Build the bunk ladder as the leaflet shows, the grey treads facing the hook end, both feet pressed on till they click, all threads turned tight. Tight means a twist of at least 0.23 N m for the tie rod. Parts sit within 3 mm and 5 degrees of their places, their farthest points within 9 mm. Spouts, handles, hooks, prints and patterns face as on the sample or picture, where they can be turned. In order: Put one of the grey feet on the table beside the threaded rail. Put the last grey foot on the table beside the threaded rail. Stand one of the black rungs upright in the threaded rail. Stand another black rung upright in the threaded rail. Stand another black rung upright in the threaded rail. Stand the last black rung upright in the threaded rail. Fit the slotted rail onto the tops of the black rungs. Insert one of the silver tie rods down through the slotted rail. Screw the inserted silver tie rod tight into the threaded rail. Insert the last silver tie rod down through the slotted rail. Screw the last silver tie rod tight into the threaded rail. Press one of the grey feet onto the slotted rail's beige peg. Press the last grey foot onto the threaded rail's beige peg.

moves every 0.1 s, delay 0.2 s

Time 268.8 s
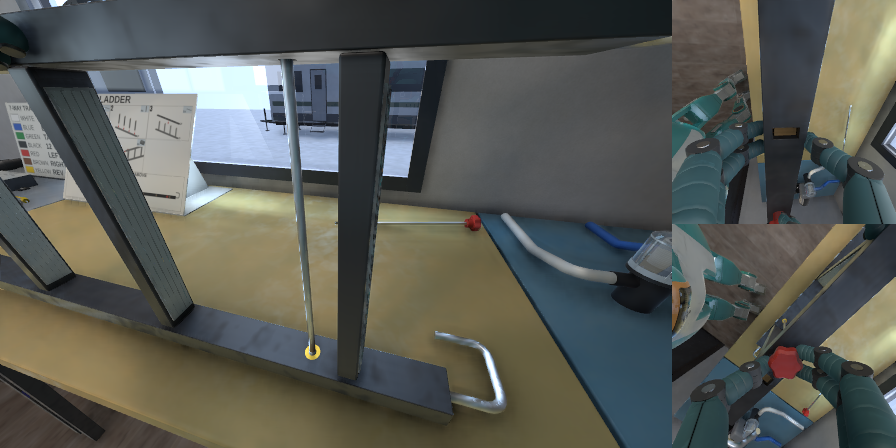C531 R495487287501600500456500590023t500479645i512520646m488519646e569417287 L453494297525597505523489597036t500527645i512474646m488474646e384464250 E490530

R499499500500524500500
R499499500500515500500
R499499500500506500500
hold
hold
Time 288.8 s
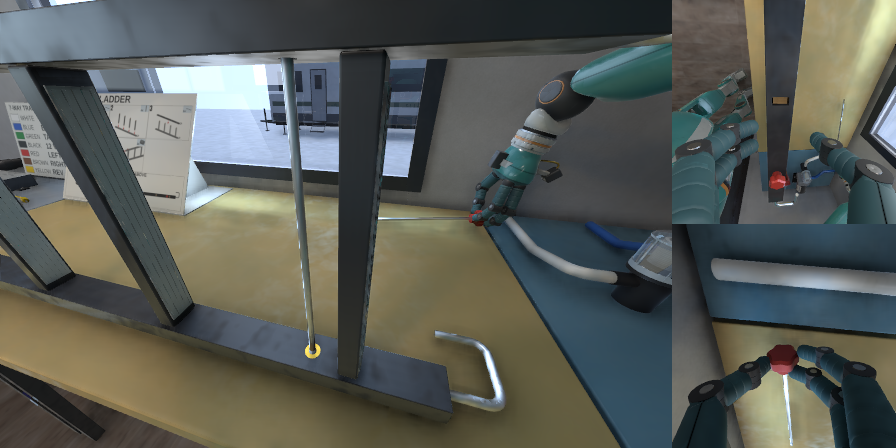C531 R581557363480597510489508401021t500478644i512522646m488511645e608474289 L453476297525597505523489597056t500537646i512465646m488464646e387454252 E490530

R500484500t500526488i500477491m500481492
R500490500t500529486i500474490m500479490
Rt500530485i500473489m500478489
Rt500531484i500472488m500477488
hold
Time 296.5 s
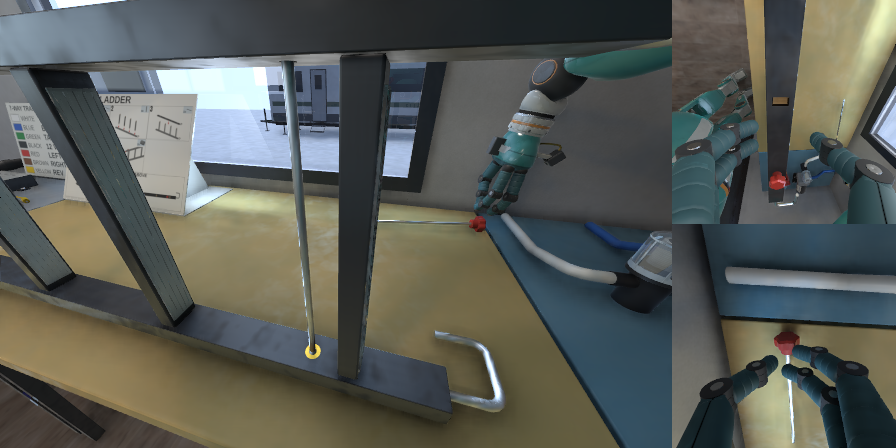C531 R581553363486599505487503401007t500486646i512516647m488504647e606472291 L453477297525597505523489597056t500537646i512465646m488464646e387454252 E490530

R500501500502499500500t500493500i500504500m500514500
R500504499505499500500t500484500i500512500m500521500
R501507498506499501500
R501508498507499501500e511496493
R500506499506499500500t500498500i500502500m500503500
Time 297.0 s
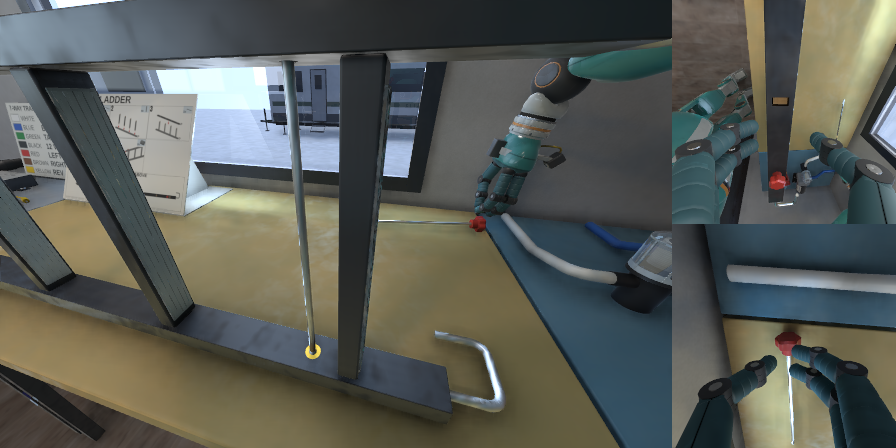C531 R581555362485598510489509401026t500478646i512521647m488520647e609471289 L453477297525597505523489597056t500537646i512465646m488464646e387454252 E490530

Rt500494500i500506500m500507500
hold
hold
hold
hold
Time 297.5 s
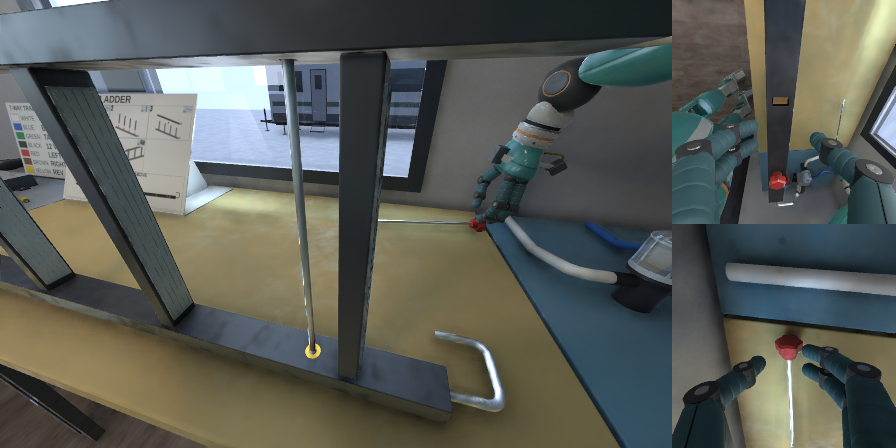C531 R581556362485598515490514402041t500470646i512528647m488529647e611470288 L453476297525597505523489597056t500537646i512465646m488464646e387454252 E490530

R500502500
R500506500
R500510500
R500511500
R500511500
R500511500
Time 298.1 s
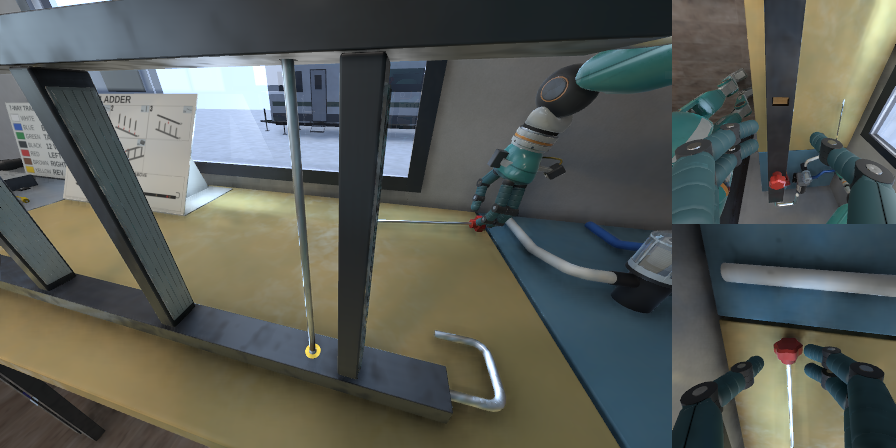C531 R581559362485598515490514402044t500469646i512530647m488530647e610472288 L453476297525597505523489597056t500537646i512465646m488464646e387454252 E490530

R500508500
hold
R500501500
hold
hold
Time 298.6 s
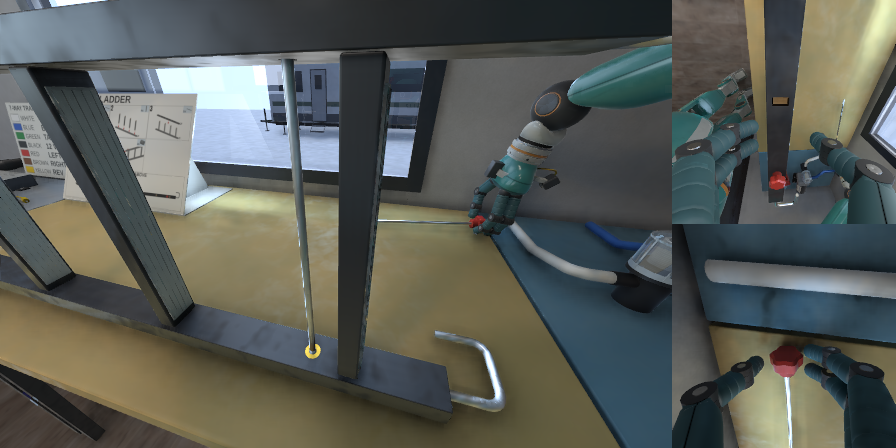C531 R581563362485598515490514402044t500469646i512530647m488530647e609474288 L453476297525597505523489597056t500537646i512465646m488464646e387454252 E490530

R500501501496500501500
R499502501493500501500t500505500i500495500m500495500
R499502500495500501500t500506500m500494500
Ri500495500
Rt500506500i500495500m500494500
Rt500506500i500494500m500494500
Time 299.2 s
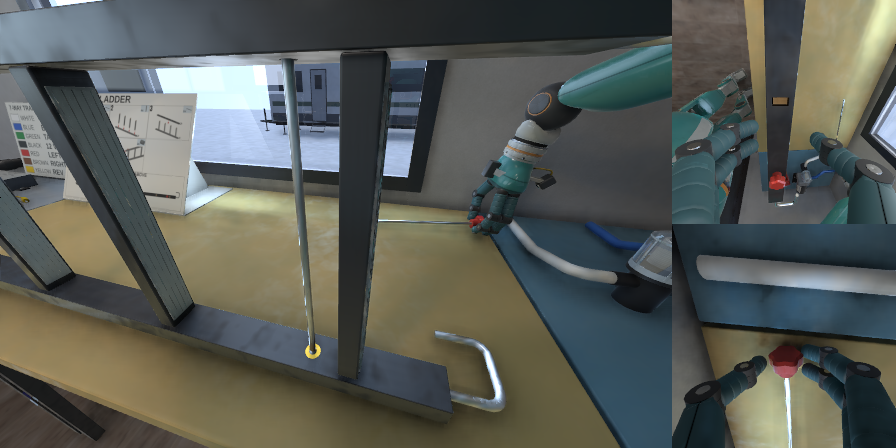C531 R581564362484598509489507401034t500474646i512526647m488525647e606477290 L453476297525597505523489597056t500537646i512465646m488464646e387454252 E490530

Rt500501500i500499500m500494500
Rm500494499
R500500500m500494499
Rm500497499
Rt500515495i500489497m500491497
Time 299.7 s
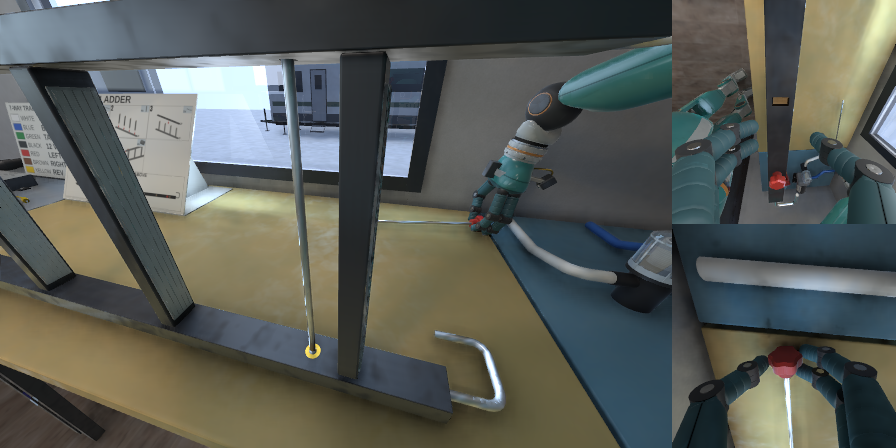C531 R581563362484598509489507401030t500475646i512525647m488519647e606477290 L453476297525597505523489597056t500537646i512465646m488464646e387454252 E490530

Rt500528488i500479493m500482493
Rt500536481i500472488m500475488
Rt500534482m500474488
hold
hold
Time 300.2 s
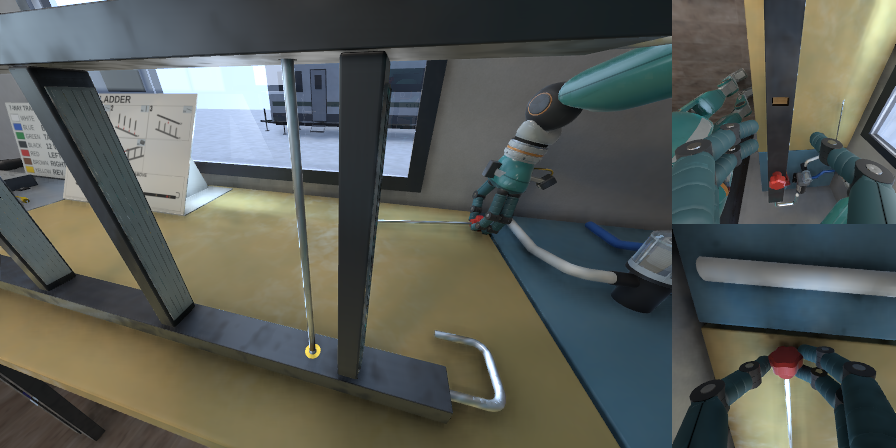C531 R581563362484598509489507401024t500479645i512523646m488517646e606477290 L453476297525597505523489597056t500537646i512465646m488464646e387454252 E490530

R500493500
R500485500
R500481500
R499482500
R500482500
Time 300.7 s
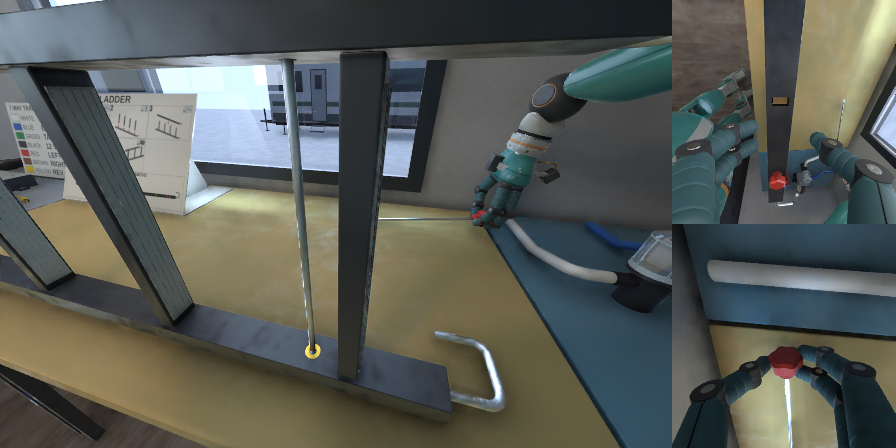C531 R581559362484598509489507401024t500478645i512522646m488517646e607474290 L453476297525597505523489597056t500537646i512465646m488464646e387454252 E490530

R500483500
R500490500
R500496500
hold
hold
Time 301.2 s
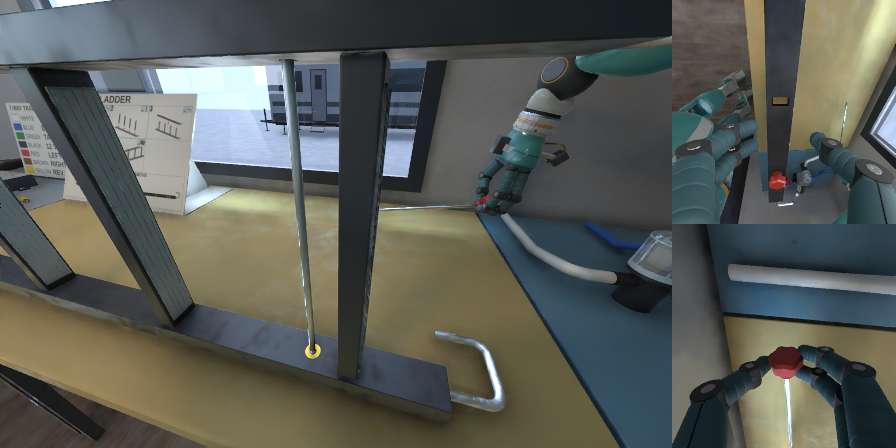C531 R581552362484598509489507401024t500479645i512522646m488517646e609470289 L453476297525597505523489597056t500537646i512465646m488464646e387454252 E490530

R499488497499502501500e502490498 L502500501499492501500
R498477494499505502500e507482494 L504499503498485501500
R496471487498510504500 L505499503497482501500
R494474478496514505500 L504501503497482501500
R493472476496516506500 L505499503498482501500
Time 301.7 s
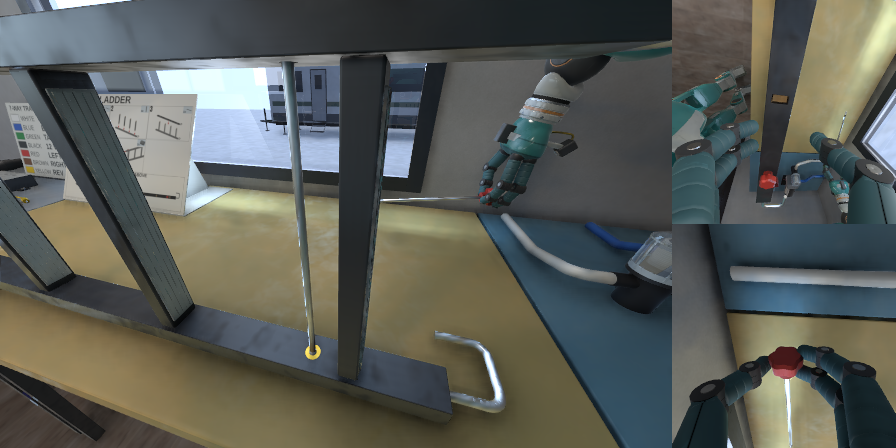C531 R580545359482598509481505402024t500479645i512522646m488517646e612465286 L454477298523597507505492600056t500537646i512465646m488464646e388453253 E490530

R493473475496517507500 L505499503498482502500
R493474475495517507500 L505500503498482501500
R493473475495517507500 L505500503498482501500
R492472474495517507500 L504500503498482501500
R492472473494517506500 L504499503498482501500
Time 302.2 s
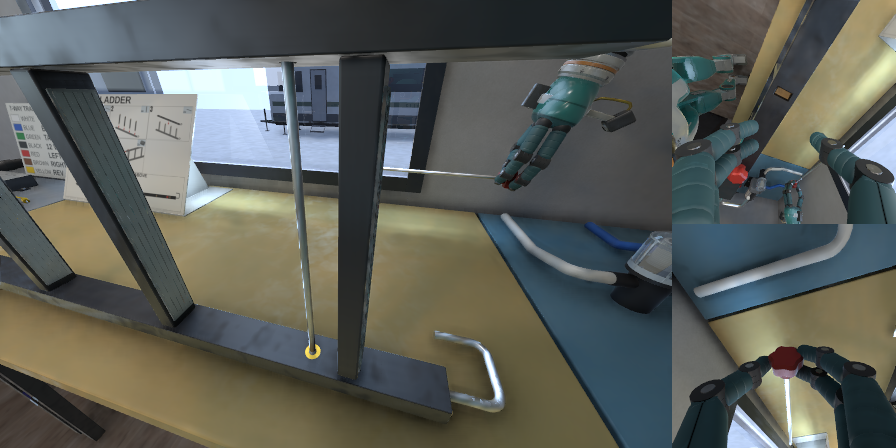C531 R576530345473596508451494413024t500479645i512522646m488517646e623455275 L457477300517598510472495596056t500537646i512465646m488464646e391450255 E490530

R492472473494516506500 L504499503499482500500
R492472474494516507500 L505499504499482500500
R492472475493516507500 L505499503499482500500
R492473476493516507500 L505500503499482501500
R491473478493516507500 L506500504500482501500
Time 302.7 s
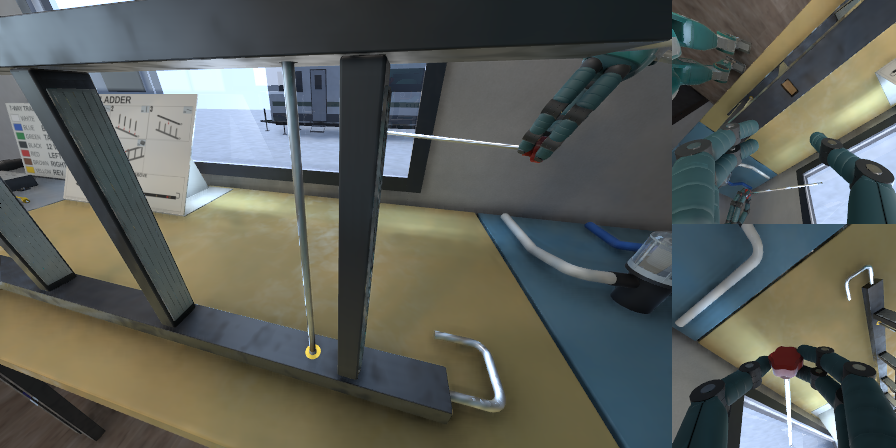C531 R571515331465593508428478434024t500479645i512522646m488517646e630448263 L459476302512598513441497580056t500537646i512465646m488464646e394447257 E490530

R490473478493516507500 L507499505500482500500e507492503
R489472479492516507500 L507500505499482499500
R489472481492516507500 L508499506500482499500
R487472483492515507500 L507500506500482500500
R485470485491515507500 L507499505500482500500
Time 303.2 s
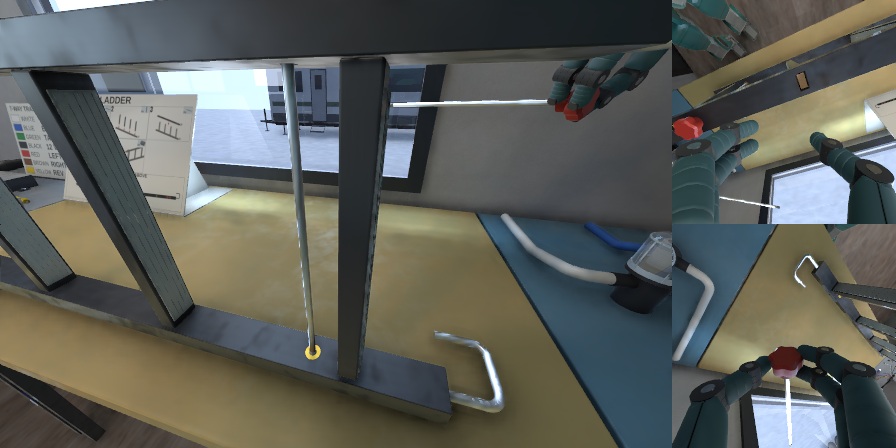C531 R566500319456589508416461463024t500479645i512522646m488517646e634444253 L463476304507598516417497556056t500537646i512465646m488464646e398444260 E490530

R483469487491515507500 L506499504501482499500
R482468488491515507500 L505499503501482499500
R481468490491514507500 L505499503501482499500
R480469493491514507500 L505500504501482499500
R480470495490514507500 L504500504501482499500
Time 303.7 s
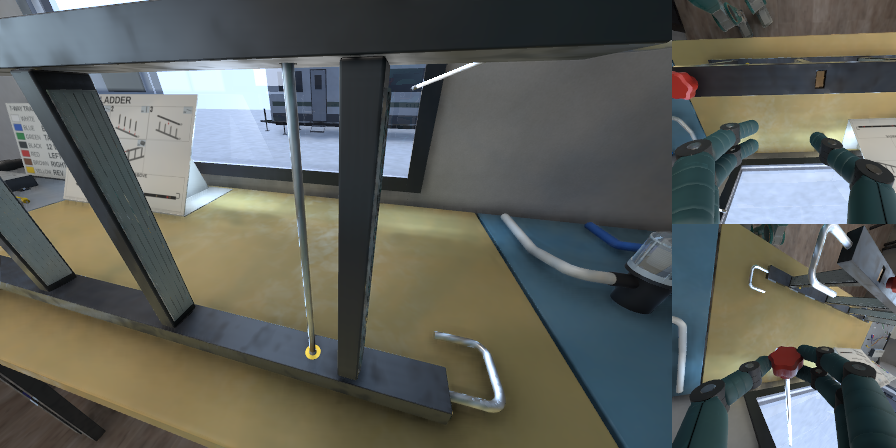C531 R556483312447584507415447495024t500479645i512522646m488517646e634442251 L466475307502598519403497524056t500537646i512465646m488464646e402442262 E490530

R480471497489514507500 L504500503501482499500
R479472499489514508500e493493508 L505499503502482499500
R479472501489514508500 L505500503502482499500e507492502
R478472502489513507500 L504500503502482499500
R479472502489513507500 L504498502502484499500
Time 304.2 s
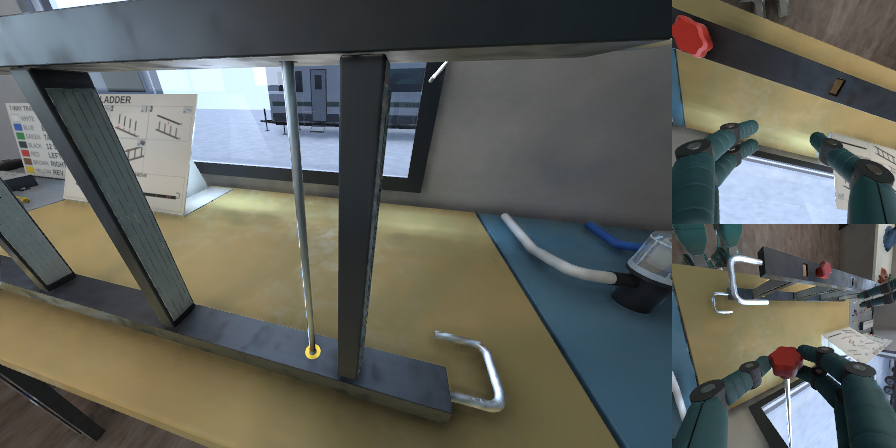C531 R546468311439579506425439525024t500479645i512522646m488517646e632439254 L468475309497598522400498493056t500537646i512465646m488464646e405440264 E490530

R478473502489513507500 L503500502501490499500
R478473502489512508500
R478474502488512508500
R479473503488512508500
R478472503487511508500
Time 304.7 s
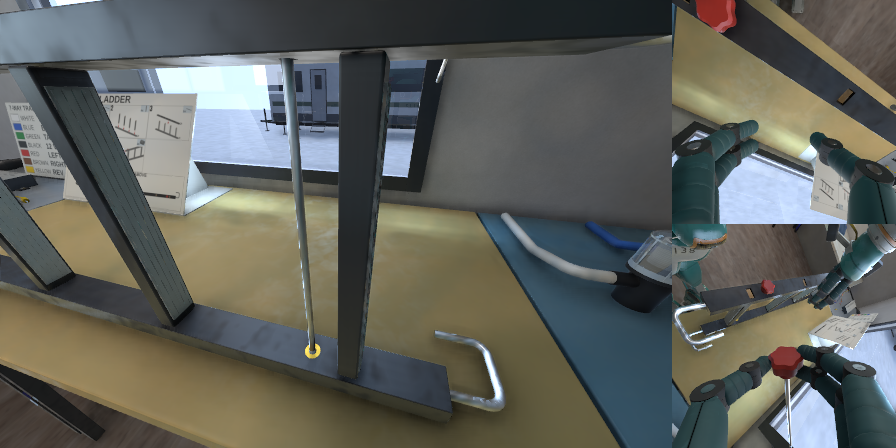C531 R532452312429571505445440558024t500479645i512522646m488517646e626435262 L469475310494597523403500474056t500537646i512465646m488464646e408437264 E490530

R478473503487511508500
R478472503487511508500
R478472504487510508500e487489508
R477471503486510508500
R476471503486510508500
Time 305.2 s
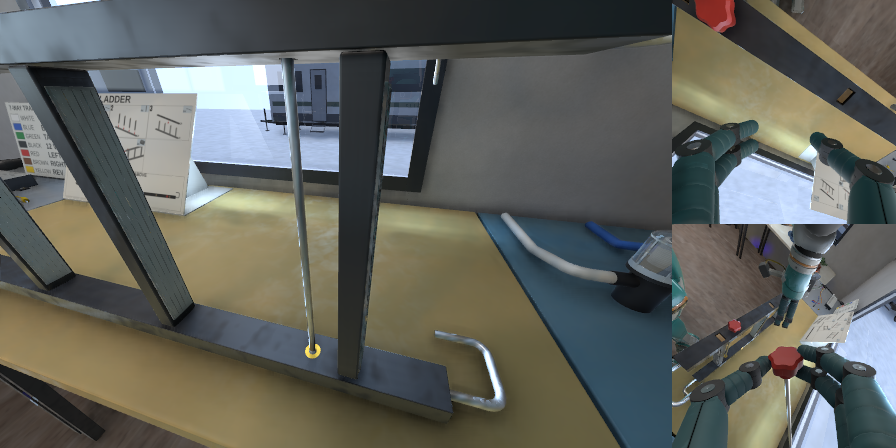C531 R520436314421561504467452581024t500479645i512522646m488517646e619431268 L469475310494597523403500474056t500537646i512465646m488464646e408437264 E490530

R477473503486509509500
R478473503486508509500
R480474503486507510500
R480475503487506511500e489502513
R481476503486506511500t500532483m500474487e489508516 Le500502501
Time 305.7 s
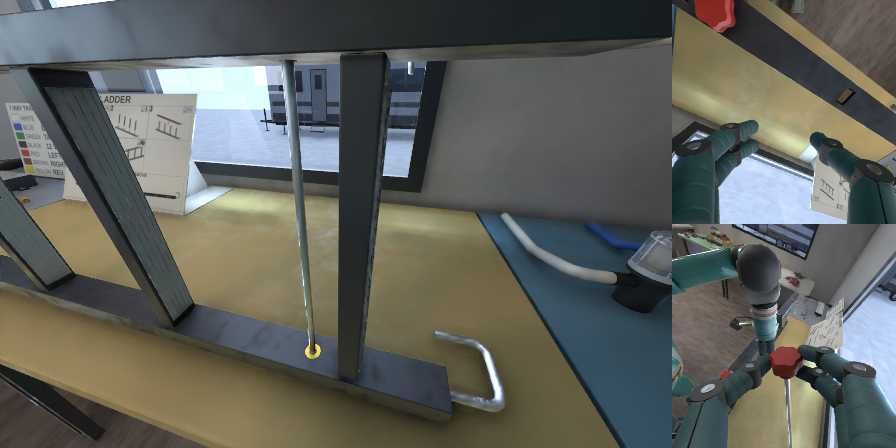C531 R508422315414550503486470594024t500479645i512522646m488517646e613427272 L469475310494597523403500474056t500537646i512465646m488464646e408437264 E490530

R482477504486506511500e489508515
R482475502486506511500e490508513
R483481502487505510500e490510514
R489488502492503507500
R496494501497501503500
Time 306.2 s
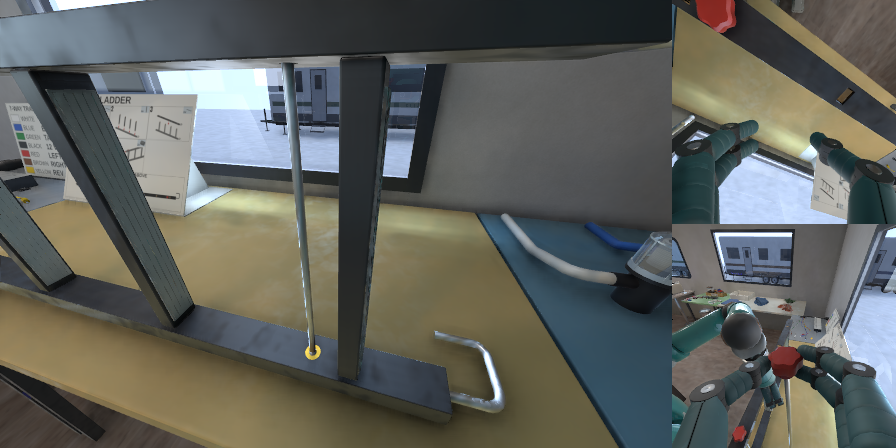C531 R497409317405531502501497600024t500478645i512522646m488517646e605431281 L469475310494597523403500474056t500537646i512465646m488464646e408438265 E490530

hold
hold
hold
R500500500
hold
B500501500
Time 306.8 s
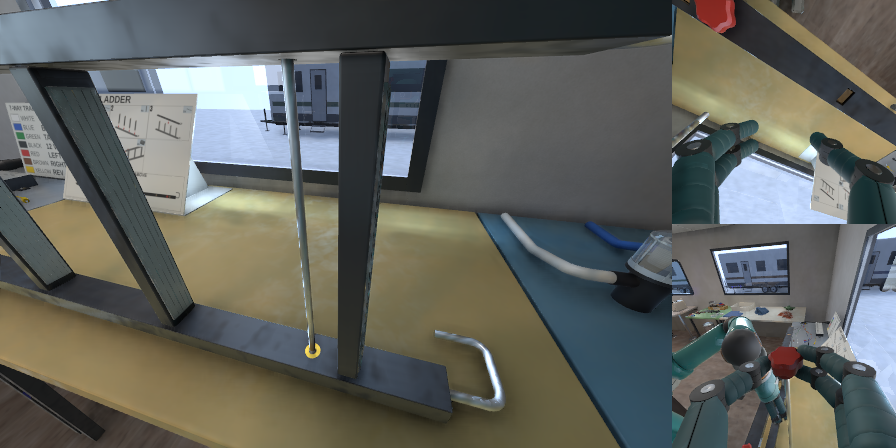C531 R496407317404529502502500600024t500478645i512522646m488517646e605431281 L469475310494597523403500474056t500537646i512465646m488464646e408438265 E490530

B500503499
B500505498
B500507498
B500508498
B500510497
B501511496
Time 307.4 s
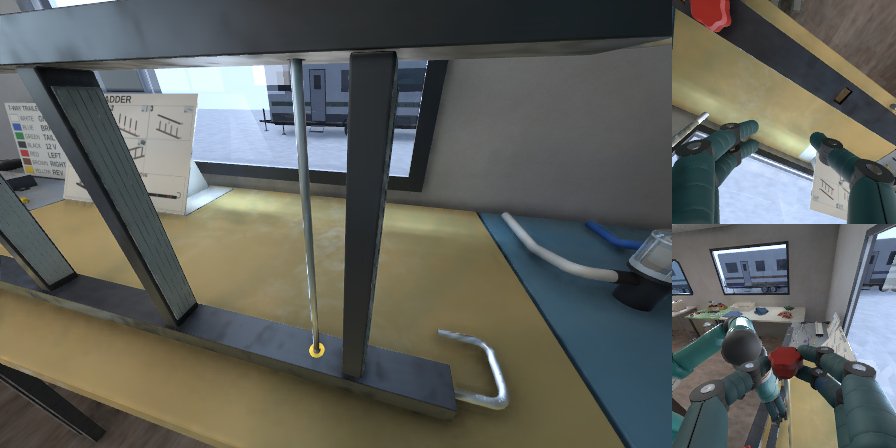C531 R496407317404529502502500600024t500478645i512522646m488517646e604431281 L469475310494597523403500474056t500537646i512465646m488464646e407438265 E490530

B501513495
B500514495
B500515495
B501517495
B501519494
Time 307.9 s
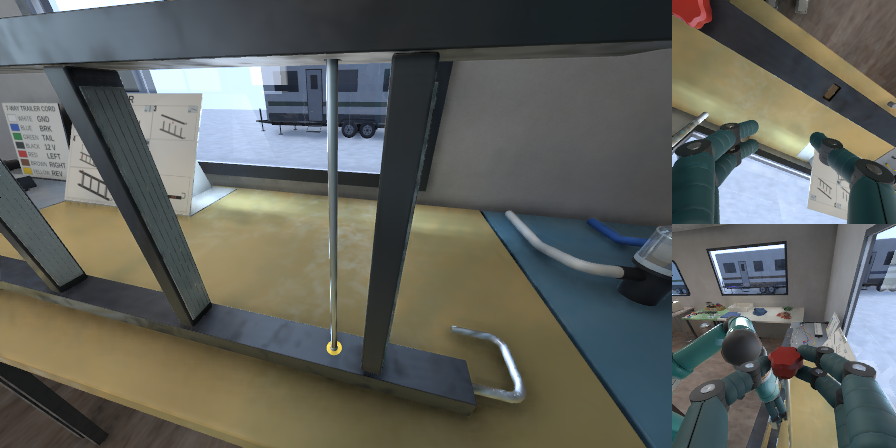C531 R496407317404529502502500600024t500478645i512522646m488517646e604431281 L469475310494597523403500474056t500537646i512465646m488464646e407438265 E490530

B500520493
B500521493
B501523493
B501525492
B501526492
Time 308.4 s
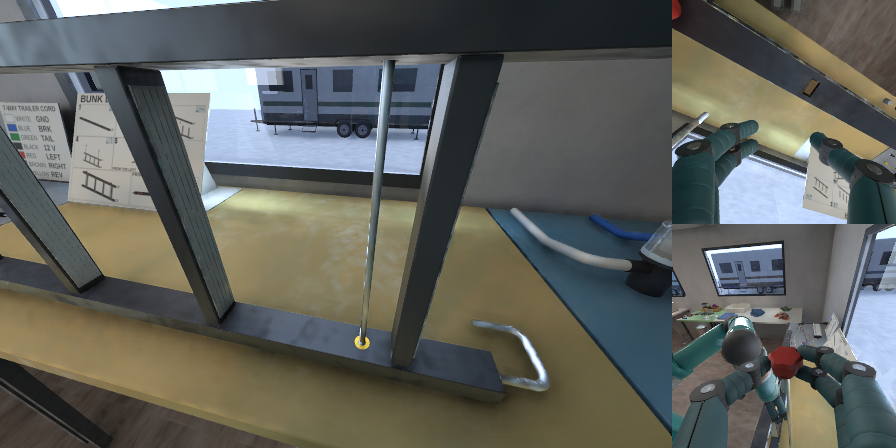C531 R496407317404529502502500600024t500478645i512522646m488517646e603431281 L469475310494597523403500474056t500537646i512465646m488464646e406438265 E490530

B501527491
B501528491
B501529491
B501530490
B501531490
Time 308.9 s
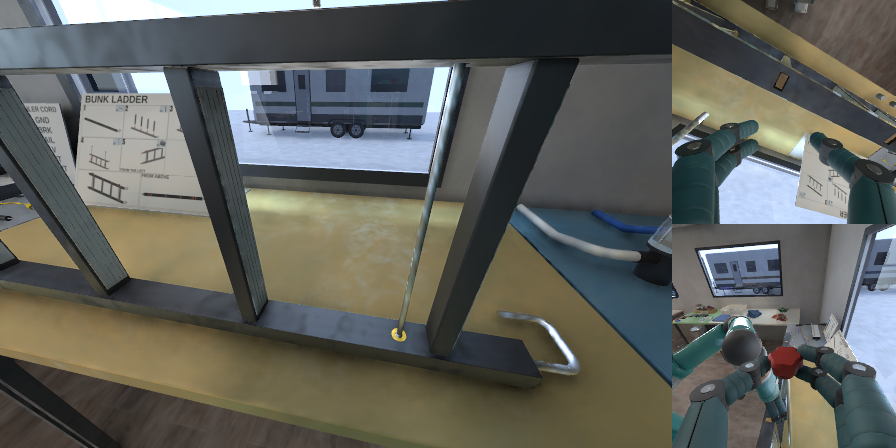C531 R496407317404529502502500600024t500478645i512522646m488517646e603431281 L469475310494597523403500474056t500537646i512465646m488464646e406438265 E490530

B501532490
B501533489
B501534488
B501535488
B501536489
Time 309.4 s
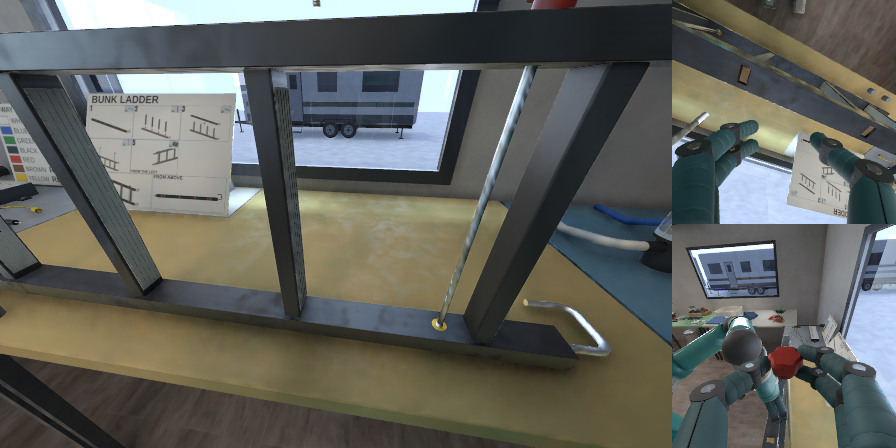C531 R496407317404529502502500600024t500478645i512522646m488517646e603431281 L469475310494597523403500474056t500537646i512465646m488464646e406438265 E490530

B501537489
B502538488
B502538487
B501538487
B501539487
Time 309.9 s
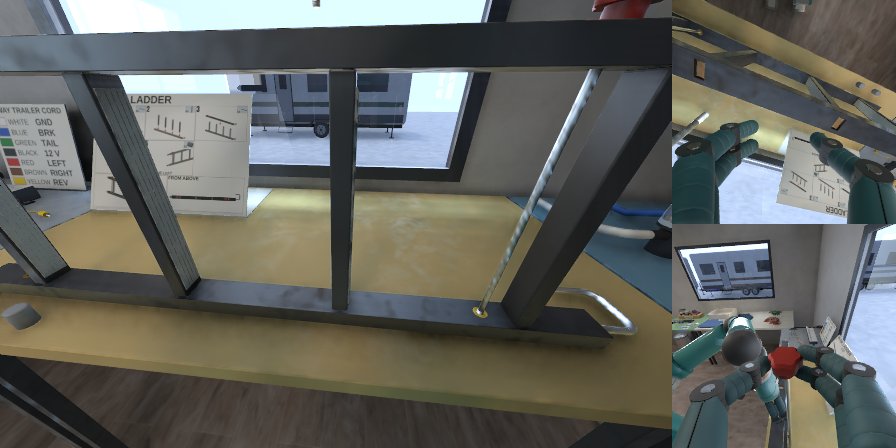C531 R496407316404529502502500600024t500478645i512522646m488517646e603431281 L469475310494597523403500474056t500537646i512465646m488464646e406438265 E490530

B501540487
B502540487
B502540487
B502540487
B501541487
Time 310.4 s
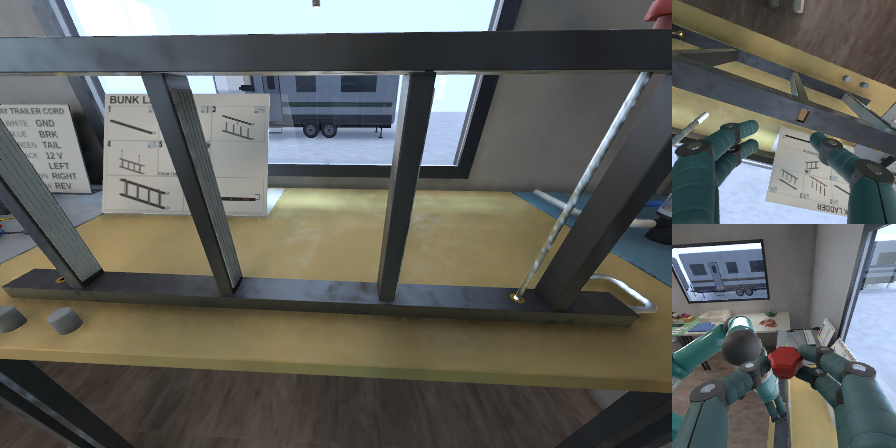C531 R496407316404529502502500600024t500478645i512522646m488517646e603431281 L469475310494597523403500474056t500537646i512465646m488464646e406438265 E490530

B501541487
B501541487
B502541487
B502541487
B501541486
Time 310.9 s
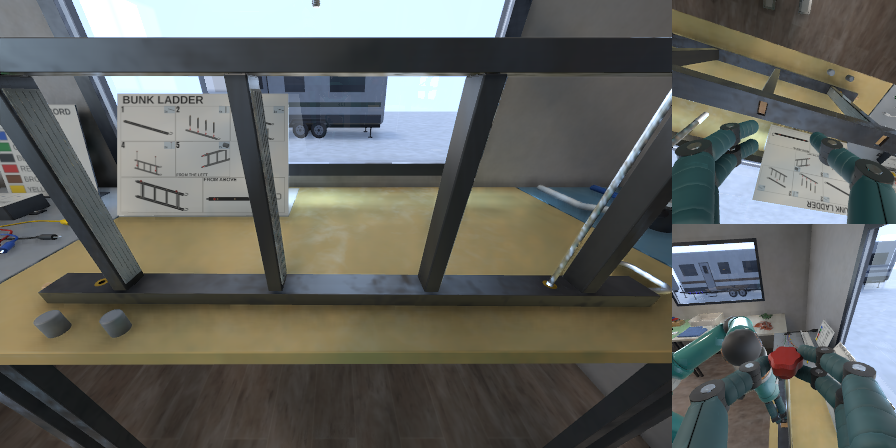C531 R496407316404529502502500600024t500478645i512522646m488517646e605431282 L469475310494597523403500474056t500537646i512465646m488464646e408438265 E490530

B501540486
B501540487
B502540487
B502540487
B502539488
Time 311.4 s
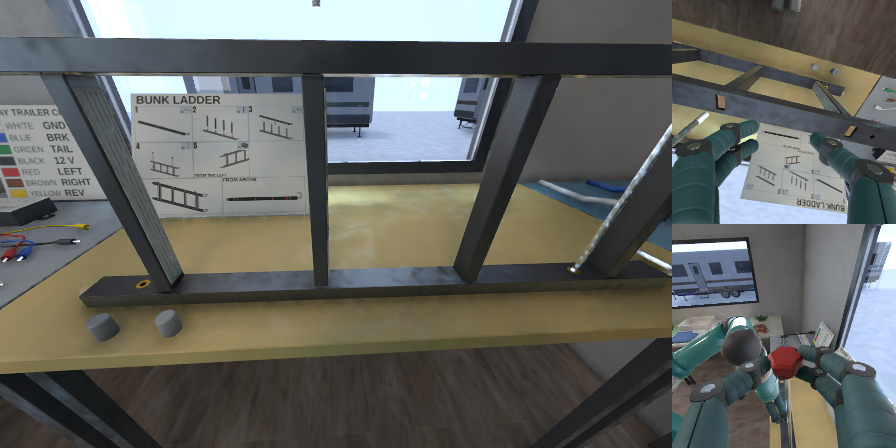C531 R496407316404529502502500600024t500478645i512522646m488517646e605431282 L469475310494597523403500474056t500537646i512465646m488464646e408438265 E490530

B501539488
B501538488
B501538487
B501537488
B501536488
